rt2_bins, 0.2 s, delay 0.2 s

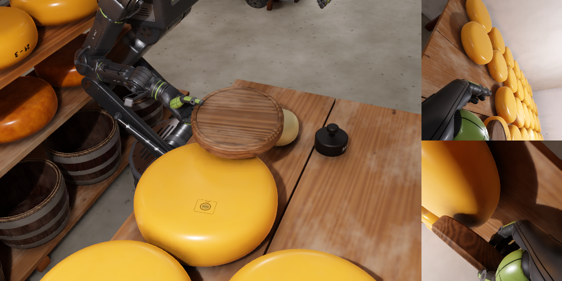R 349 -380 176, 94 -5 33, 33 -4 -94, 33, tips 17 27 124, 21 76 125, 4 75 125, -12 71 121, -27 69 109. L 520 52 380, -9 -99 9, -90 12 41, 96, tips 15 12 123, 21 -106 124, 4 -106 125, -13 -107 122, -28 -104 102. Camera 856 -1217 883, -39 66 -64, 89 44 -8

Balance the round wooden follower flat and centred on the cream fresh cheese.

0 143 156 113 128 128 152 208 128 128 128 128 128 128 128 128 128 128 128 128 128 128 128 128 128 128 128 128 128 0 128 128 128 128 128 128 128 128 128 128 128 128 128 128 128
